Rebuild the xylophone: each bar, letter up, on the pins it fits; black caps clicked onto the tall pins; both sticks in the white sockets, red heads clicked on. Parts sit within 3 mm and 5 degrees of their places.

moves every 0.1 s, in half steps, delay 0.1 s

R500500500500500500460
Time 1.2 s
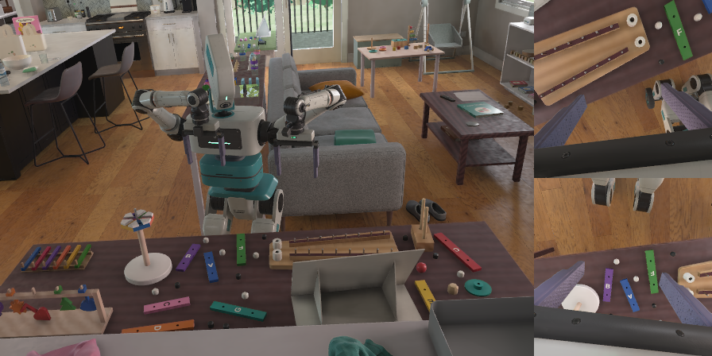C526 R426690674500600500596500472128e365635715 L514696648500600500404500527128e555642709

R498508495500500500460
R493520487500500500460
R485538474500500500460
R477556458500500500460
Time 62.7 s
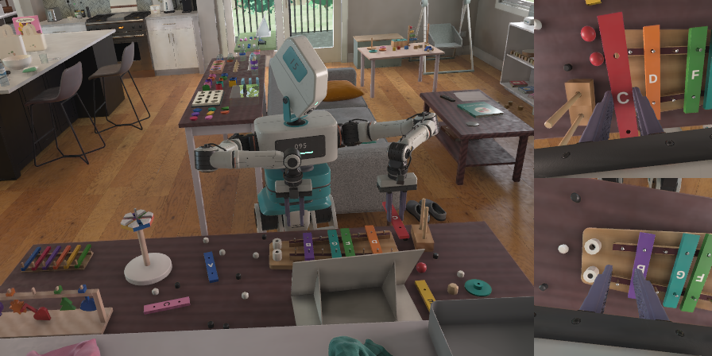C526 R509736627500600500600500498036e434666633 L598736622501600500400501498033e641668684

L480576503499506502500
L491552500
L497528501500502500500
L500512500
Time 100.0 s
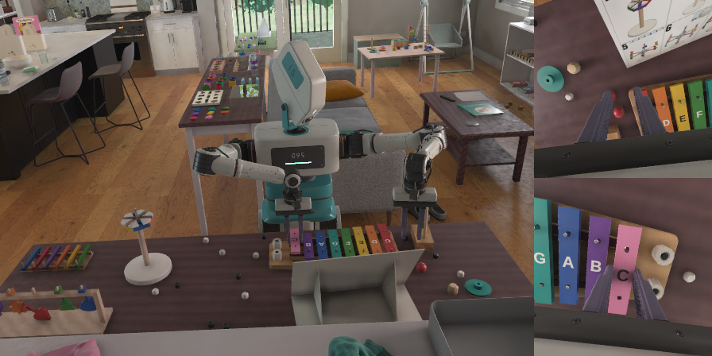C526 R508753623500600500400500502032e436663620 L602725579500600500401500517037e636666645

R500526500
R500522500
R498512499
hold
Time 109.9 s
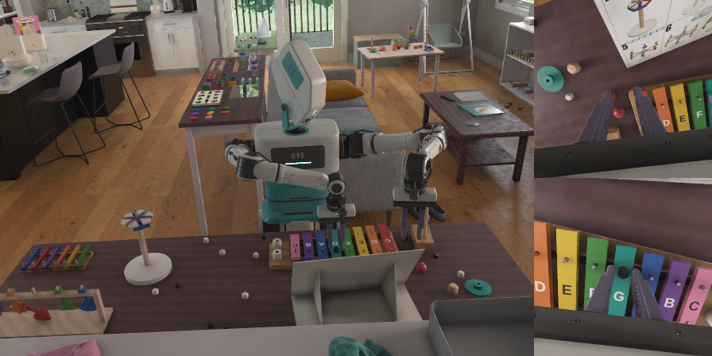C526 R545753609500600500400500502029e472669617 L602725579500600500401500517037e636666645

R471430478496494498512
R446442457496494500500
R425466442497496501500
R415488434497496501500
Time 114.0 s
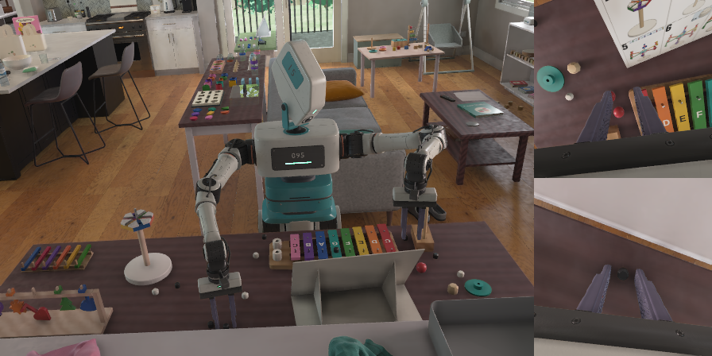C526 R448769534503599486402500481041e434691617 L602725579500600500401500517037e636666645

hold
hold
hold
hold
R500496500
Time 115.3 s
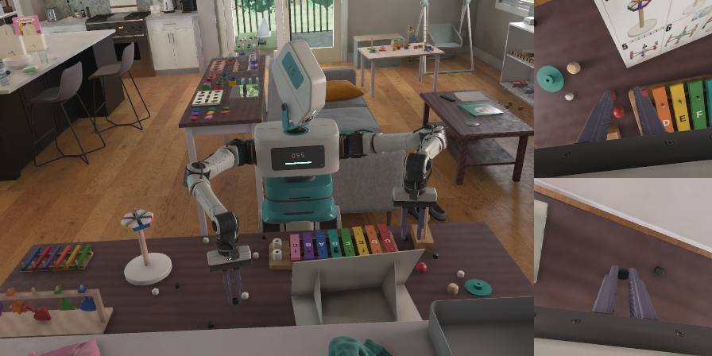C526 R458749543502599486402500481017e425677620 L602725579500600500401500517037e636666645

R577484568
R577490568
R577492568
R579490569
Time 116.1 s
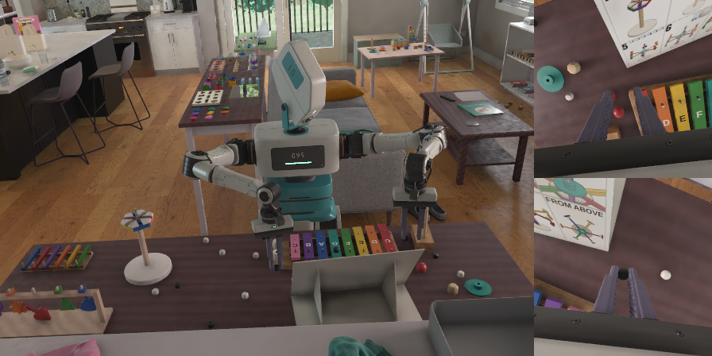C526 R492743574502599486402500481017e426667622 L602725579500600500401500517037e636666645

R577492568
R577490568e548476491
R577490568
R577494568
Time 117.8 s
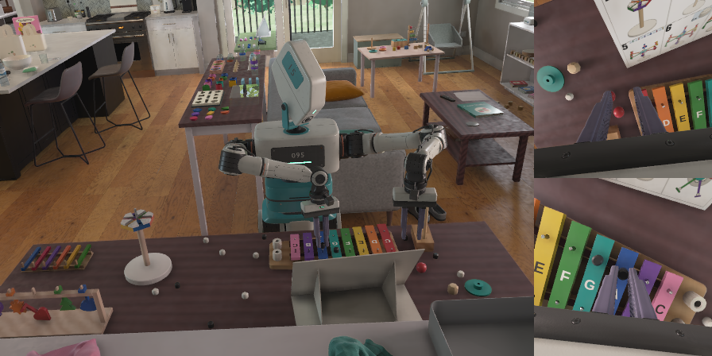C526 R532750610503599486402500481017e458663617 L602725579500600500401500517037e636666645

R499522502
R499522502
R500522500
R500522500
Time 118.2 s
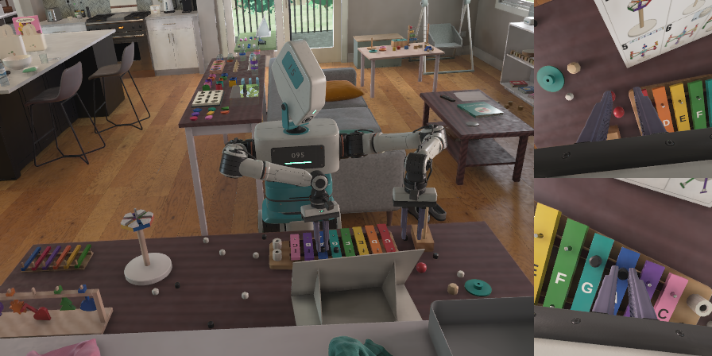C526 R532755611503599486402500481017e459665617 L602725579500600500401500517037e636666645

R500526500
R500534500
R500536500
R500536500502500501500
hold
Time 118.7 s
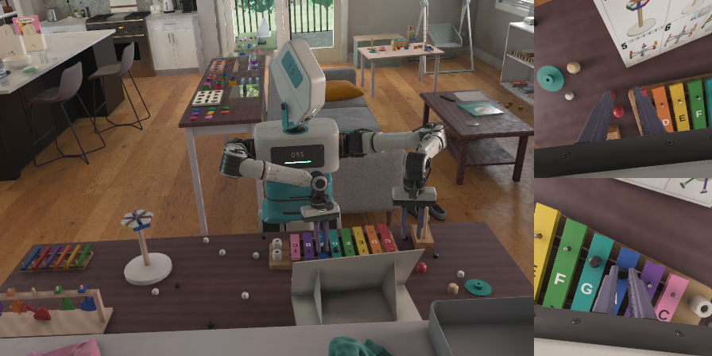C526 R532755611503599485402500481017e459666616 L602724579500600499401500517037e636666645

hold
R500516500
R500498500
R500494500
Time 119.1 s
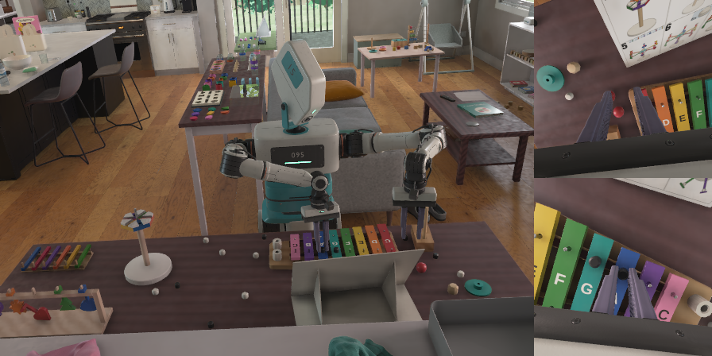C526 R532755610502599486402500481017e459666616 L602725579500600499401500517037e636666645

hold
hold
hold
R500494500500500500512
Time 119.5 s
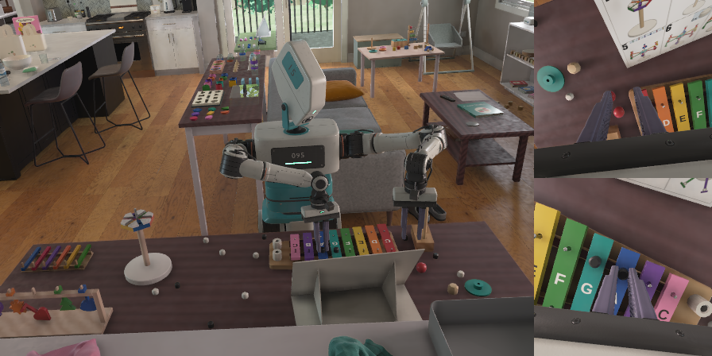C526 R532755610502599486402500481017e459666616 L602724579500600500401500517037e636666645

hold
hold
hold
hold
hold
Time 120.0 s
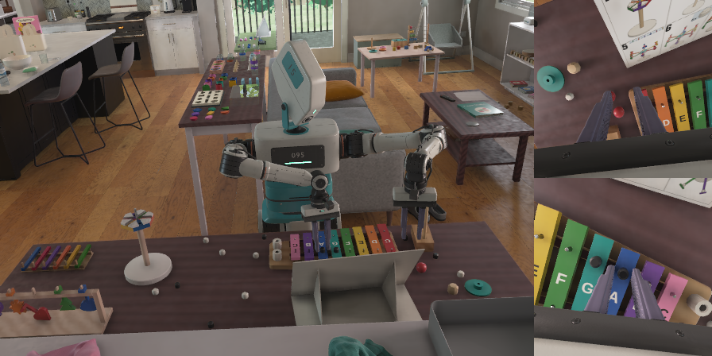C526 R532754610503599486402500481029e459665617 L602724579500600500401500517037e636666645

R499498502
R499484502e497484505
R498466499
R488444489
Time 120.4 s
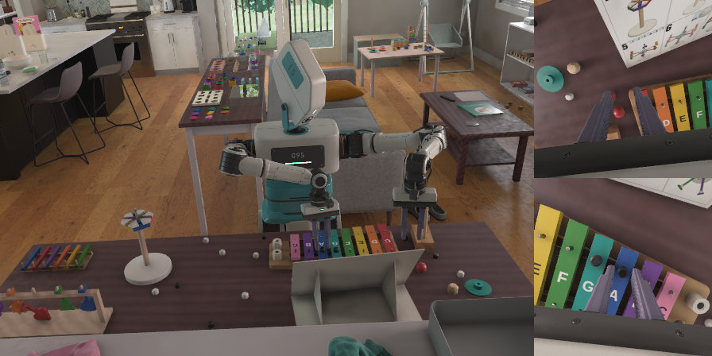C526 R532751611503599486402500481029e459664617 L602725579500600500401500517037e636666645

R469430477500500500512
R445444459
R426468444
R416488437
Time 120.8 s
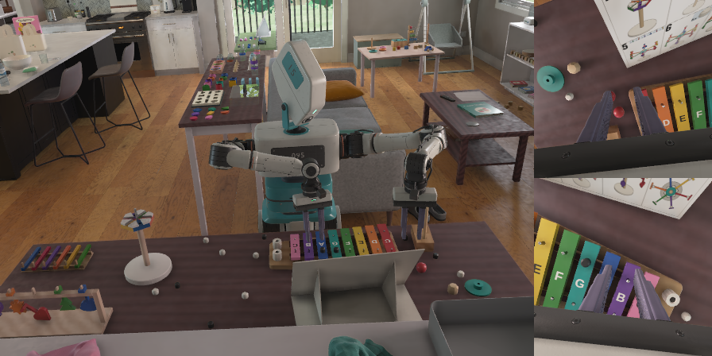C526 R523739604503599486402500481041e450658619 L602725579500600500401500517037e636666645

R414500436
R414506436
R414510436
R412512435
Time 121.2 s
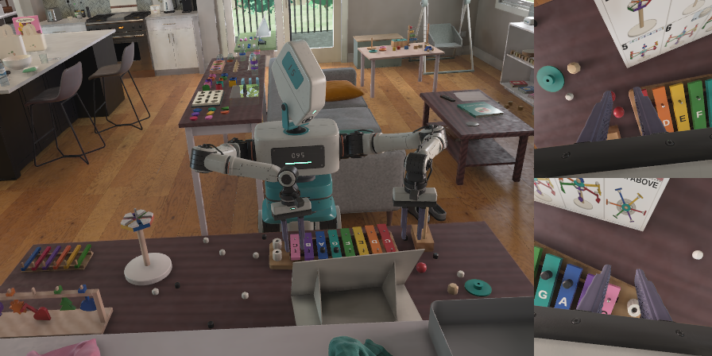C526 R504739589503599487402500481041e433661621 L602725579500600500401500517037e636666645

R414510436
R414510436
R414510436e465510515
R414510436
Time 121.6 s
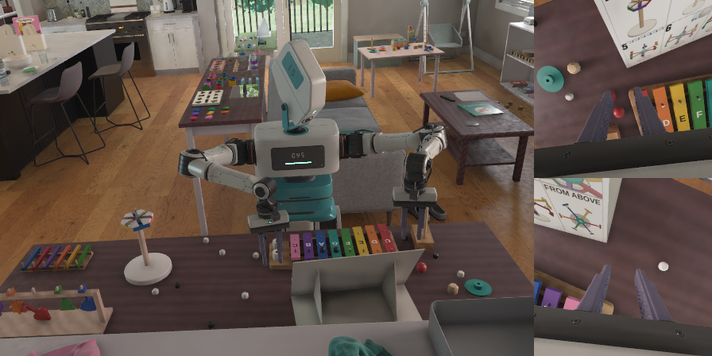C526 R485741575503599487402500481041e421666625 L602725579500600500401500517037e636666645

R415508434
R414510436
R414510436
R414510436
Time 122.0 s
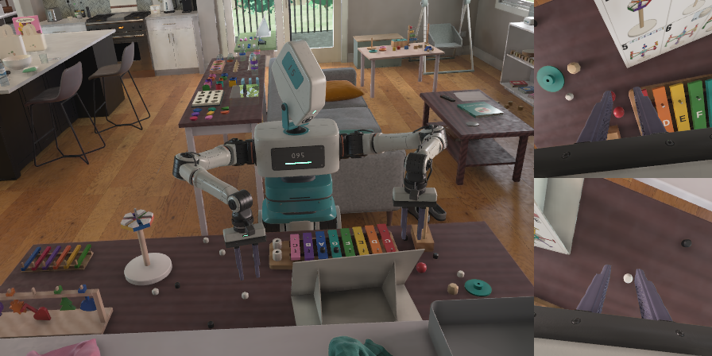C526 R465743560503599487402500481041e416669627 L602725579500600500401500517037e636666645

R417510435
R417516435
R419526439
R427542445
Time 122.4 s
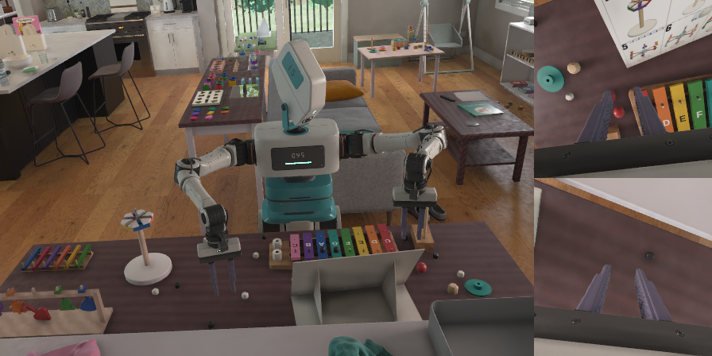C526 R446747546503599487402501481041e416675625 L602725579500600500401500517037e636666645

R440552452
R464548469
R487538486
R498522495
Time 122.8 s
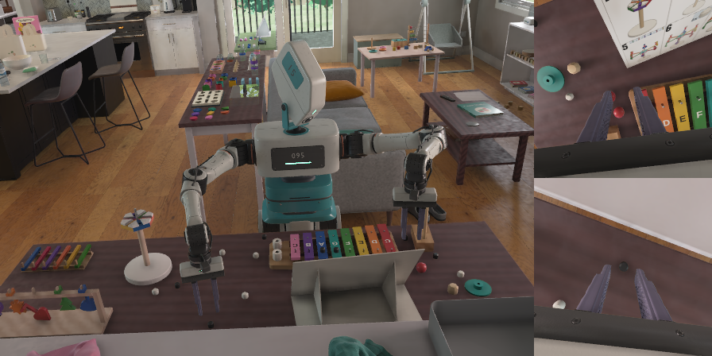C526 R435757538503599487402501481041e422683621 L602725579500600500401500517037e636666645

hold
hold
hold
R500510500
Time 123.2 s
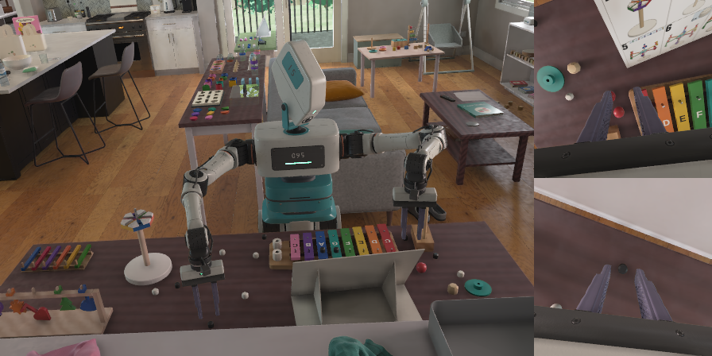C526 R435759537503599486402500481041e423684621 L602725579500600500401500517037e636666645

R500522500
R500534500
R501538498
R500534500
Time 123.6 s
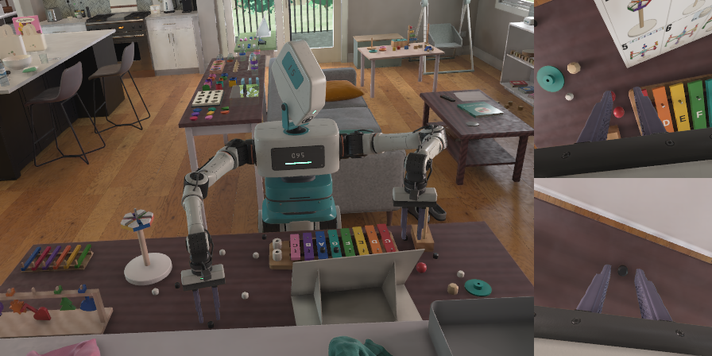C526 R435764537503599486402500481041e423686620 L602725579500600500401500517037e636666645

R500524500
R500512500
hold
hold
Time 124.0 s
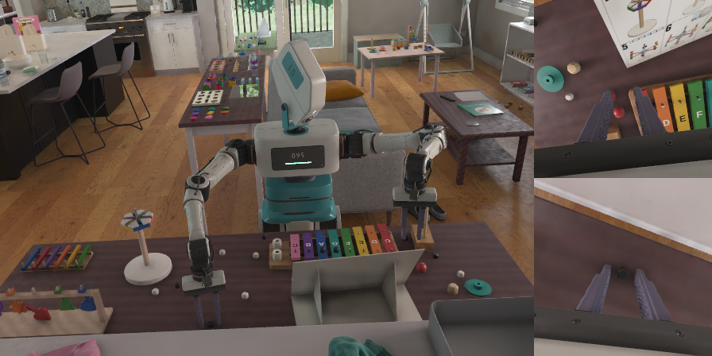C526 R435769537503599486402500481041e424689620 L602725579500600500401500517037e636666645

R500500500500500500460
hold
hold
hold
hold
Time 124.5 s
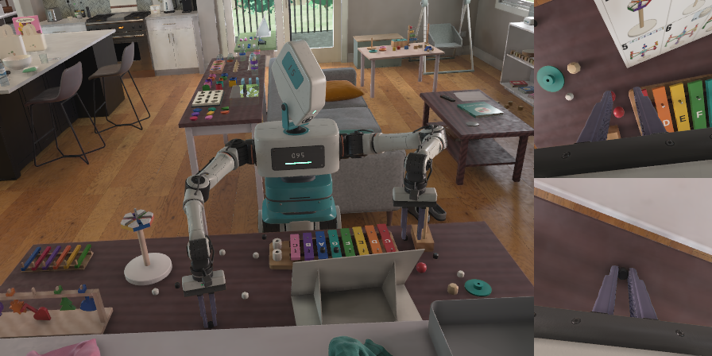C526 R435769537503599486402500481017e424689620 L602725579500600500401500517037e636666645

hold
R500498500
R500484500
R502466501
R510442507
R520426518
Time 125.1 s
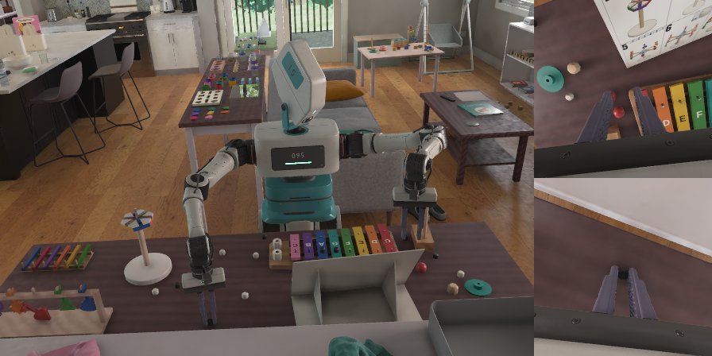C526 R435765537503599486402500481017e423687620 L602725579500600500401500517037e636666645

R538428534
R557440551e466452525
R567458561e472456523
R574472565
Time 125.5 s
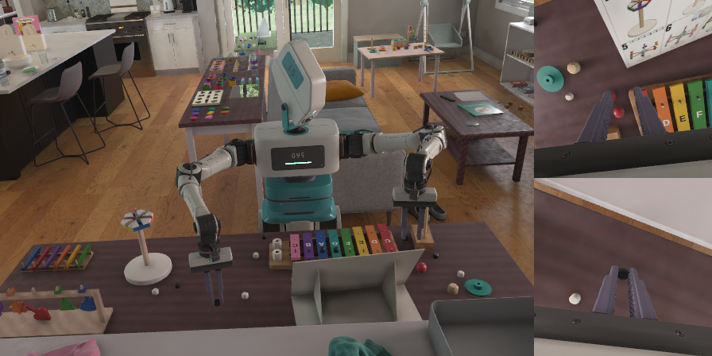C526 R443750545502599485402499481017e416677625 L602725579500600500401500517037e636666645

R578484567
R578488567
R578490567
R578492567
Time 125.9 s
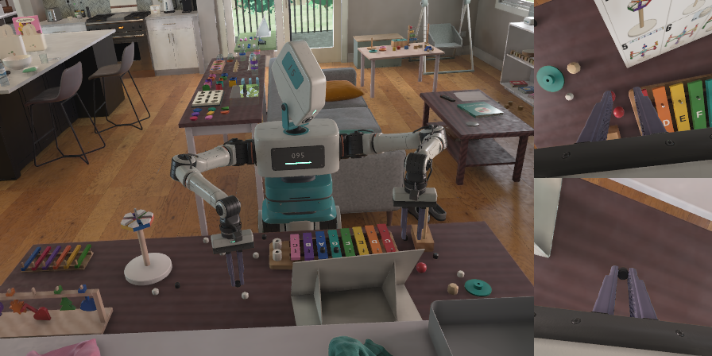C526 R460745559502599486402499481017e413671628 L602725579500600500401500517037e636666645

R577492568
R577492568
R578490567
R578492567e533474488
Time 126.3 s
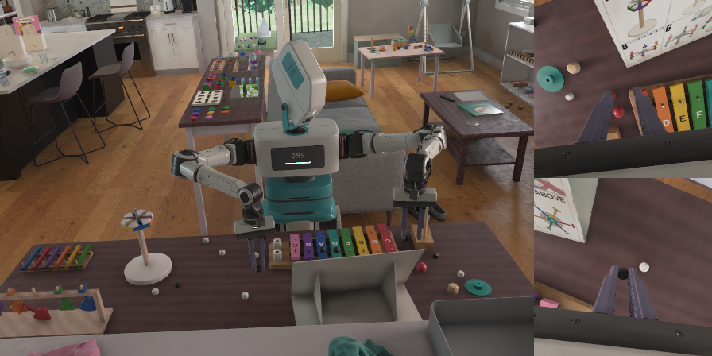C526 R477743574502599486402500481017e415667628 L602725579500600500401500517037e636666645

R578492567e539474487
R578490567
R578490567
R577494568
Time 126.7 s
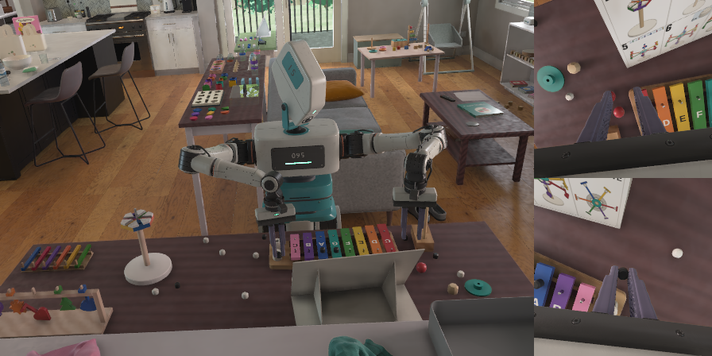C526 R495741589502599486402499481017e424662625 L602725579500600500401500517037e636666645

R577500568
R574508565
R567524556
R556540548
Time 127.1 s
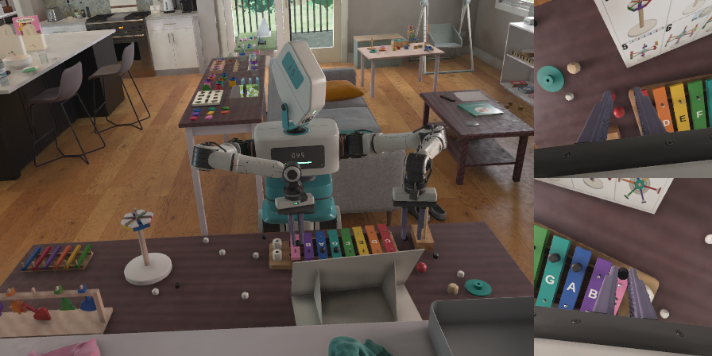C526 R511741604502599486402499481017e437659621 L602725579500600500401500517037e636666645

R534542530
R516534513
R504518505
R500506500
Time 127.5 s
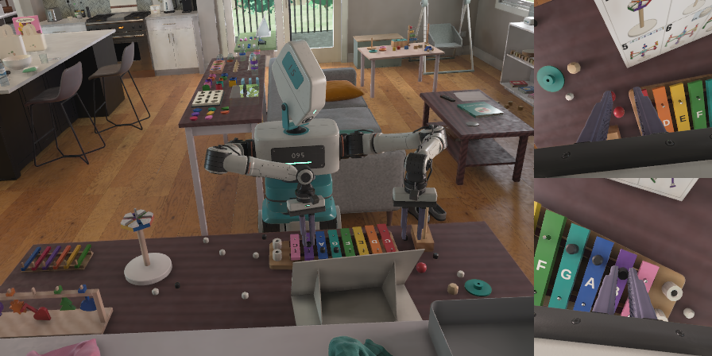C526 R520749612502599486402500481017e446662618 L602725579500600500401500517037e636666645

hold
hold
R498508499
R498518499
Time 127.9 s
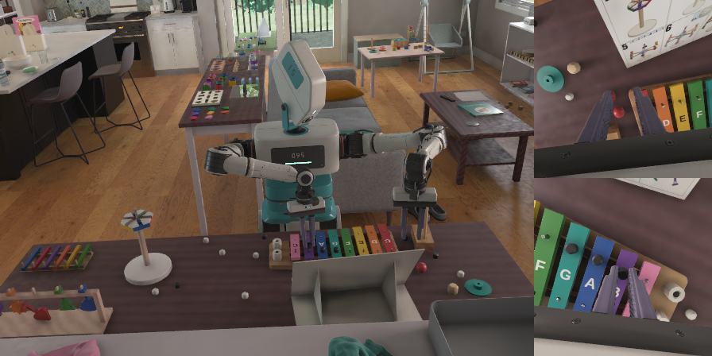C526 R520750612503599486402500481017e446662618 L602725579500600500401500517037e636666645

R500522500
R499522502
R500524500
R500524500
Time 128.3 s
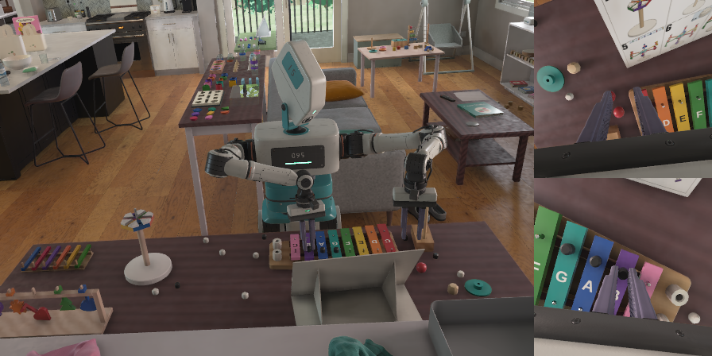C526 R520754612503599486402500481017e446665617 L602725579500600500401500517037e636666645

R500526500e508506498
R498534499
R498536499
hold
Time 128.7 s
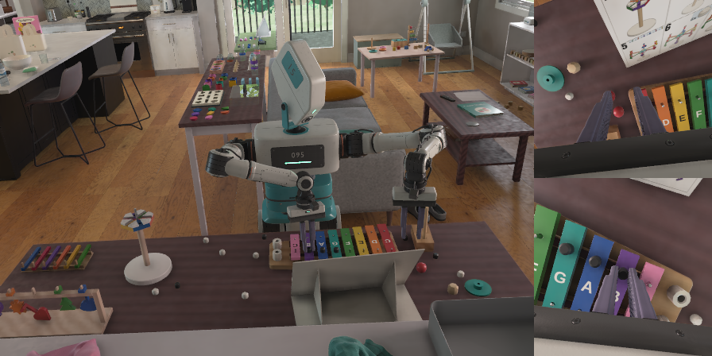C526 R520755612503599485402500481017e447664617 L602724579500600499401500517037e636666645

hold
R498516499
R498498499
R500494500
hold
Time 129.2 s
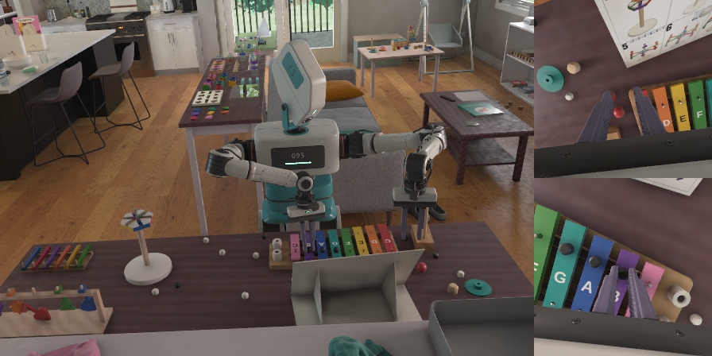C526 R520755612503599486402500481017e447664617 L602725579500600500401500517037e636666645

hold
hold
R500494500500500500512
hold
hold
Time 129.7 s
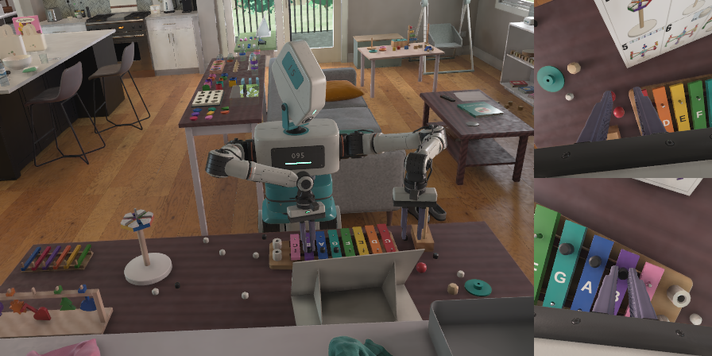C526 R520755612503599486402500481017e447664617 L602725579500600500401500517037e636666645

hold
hold
hold
R498500499
R500484500
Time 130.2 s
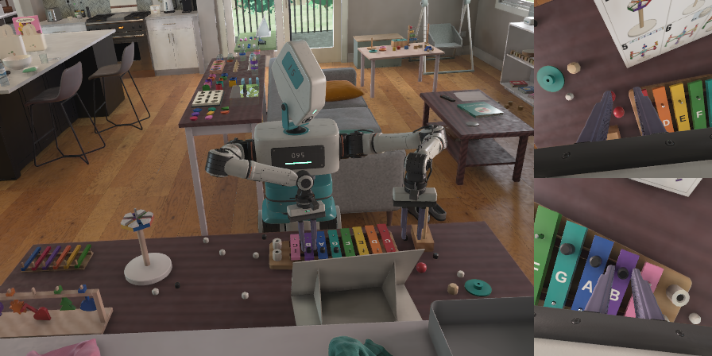C526 R520754612503599486402500481029e447664617 L602725579500600500401500517037e636666645

R497464501
R481442497
R463430494502500501512
R433444489504500500500
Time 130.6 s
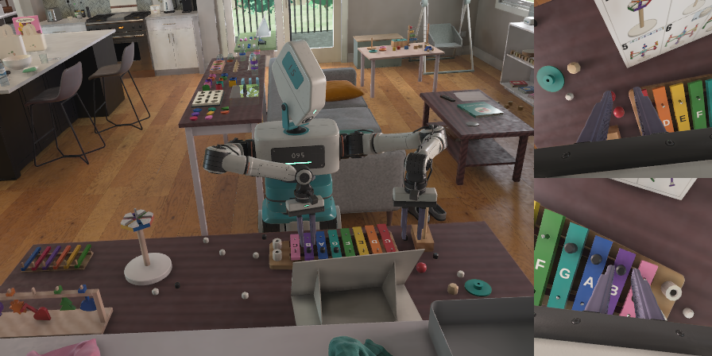C526 R518746611503599486402500481029e443660619 L602725579500600500401500517037e636666645

R407470482504500500500
R395490480504500502500
R393500479504500502500e408510541
R395506480504500502500
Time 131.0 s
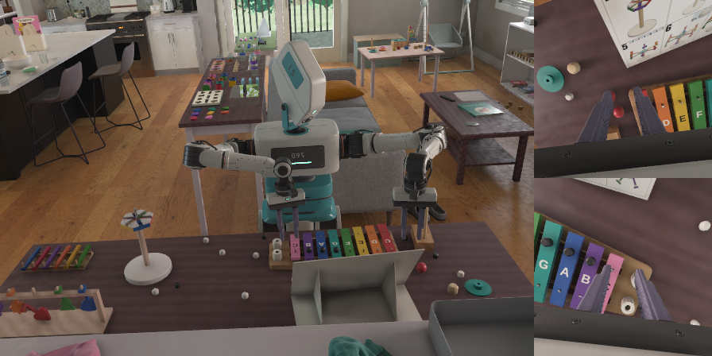C526 R499738608503599489402501481041e424659626 L602725579500600500401500517037e636666645

R395510480504500502500
R393512479504500502500
R393512479504502502500
R395510480503502504500
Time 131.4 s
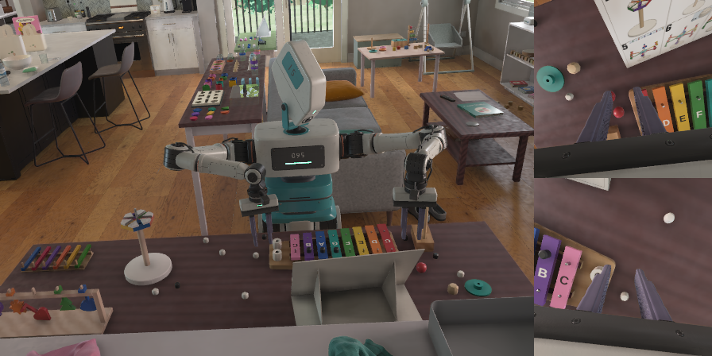C526 R476740603503600491402501481041e405664637 L602725579500600500401500517037e636666645

R394510482503500504500e447520556
R393510479504500502500e455518555
R394510477
R393510479504500502500
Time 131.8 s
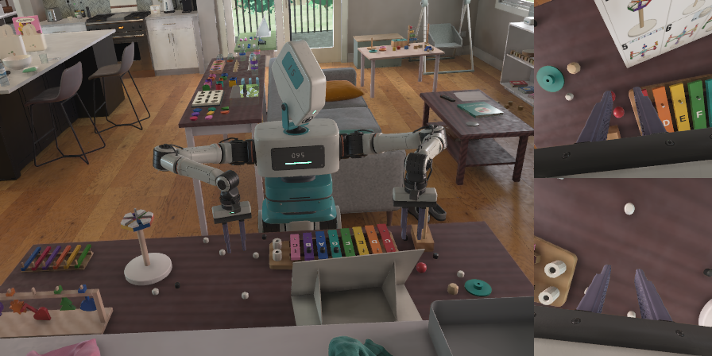C526 R452742599502600494402501482041e392670649 L602725579500600500401500517037e636666645

R395510480
R395510480
R395512480503500504500
R395518480e491510518
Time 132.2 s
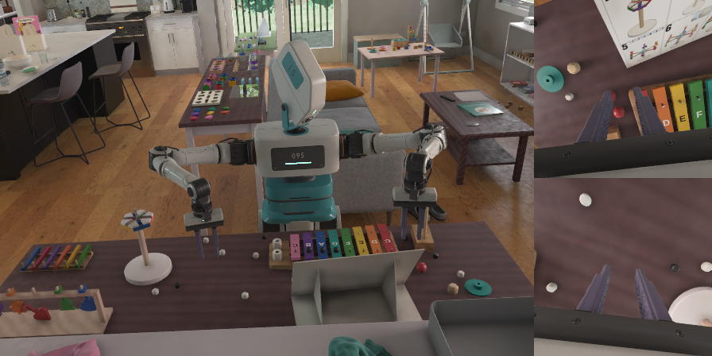C526 R428744594502600496402501482041e386675659 L602725579500600500401500517037e636666645

R399526480504500502500e493508512
R409540483e496508507
R423552486504500502500e500514496
R454548489e502512492
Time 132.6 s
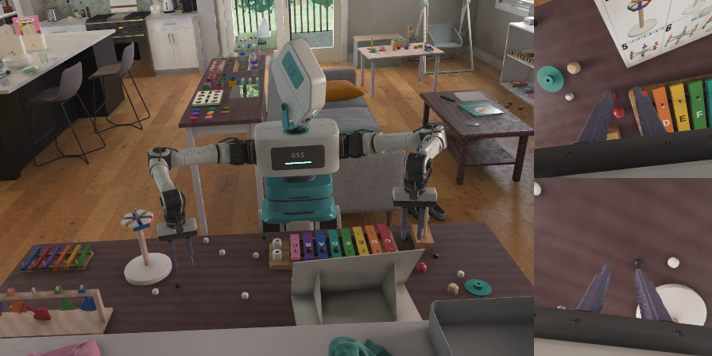C526 R406751590501600499402501482041e384678662 L602725579500600500401500517037e636666645

R482538495
R496520498
R498508499
hold
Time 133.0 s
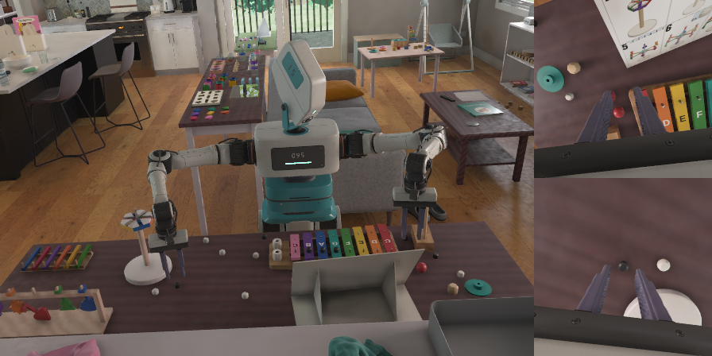C526 R400759588500600500402500481041e384680661 L602725579500600500401500517037e636666645

hold
R500508500
R500520500
R500534500
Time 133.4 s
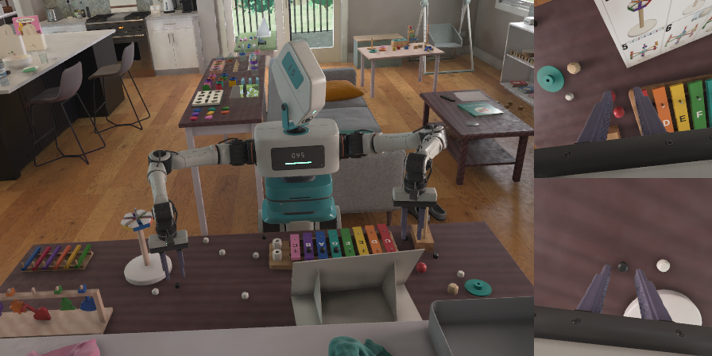C526 R400760588500600500402500481041e384680661 L602725579500600500401500517037e636666645

R500540500
R500534500
R500522500
R502510501
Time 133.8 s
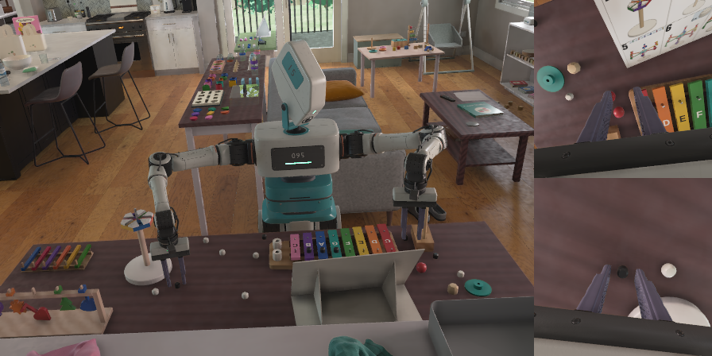C526 R399767588500600500402500482041e384682660 L602725579500600500401500517037e636666645

R502504501
hold
hold
R500500500500500500460
hold
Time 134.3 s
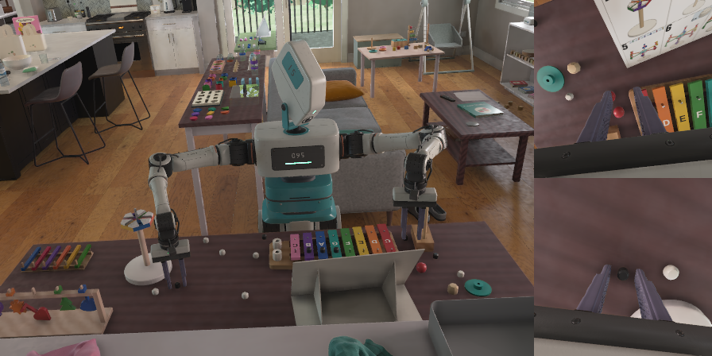C526 R400769589500600500402500482041e385682660 L602725579500600500401500517037e636666645

hold
hold
hold
hold
R500496500
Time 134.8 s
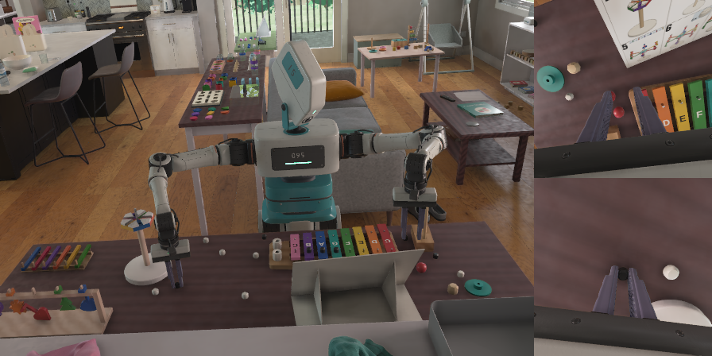C526 R400769589500600500402500482017e385682660 L602725579500600500401500517037e636666645

R500482500
R503464499
R516438504
R535422507
